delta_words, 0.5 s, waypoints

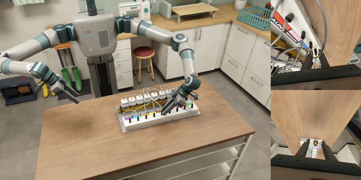R -381 729 872, 49 86 14, -26 0 97, 53. L 134 870 880, -58 81 -2, 1 -2 -100, 26. Base. Camera 949, -3 62 79, 100 5 0

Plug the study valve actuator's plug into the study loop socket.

R right 0 tipaway 0 L right 56 up 143 away 3 B500500500
